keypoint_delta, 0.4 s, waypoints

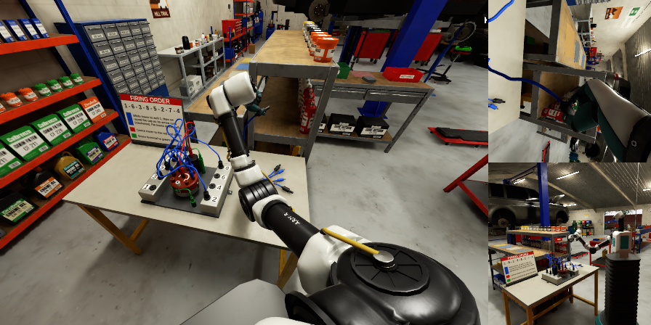R 66 301 629, 67 65 35, -46 -1 89, 6, tips 15 32 124, 15 63 125, 6 45 63, -10 42 56, -22 41 51. Base. Head -30 42. Camera 725, 0 67 74, 100 0 0

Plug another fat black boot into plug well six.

R481429490498490525500490512t507541478i509458475m500500500r500500500l500500500
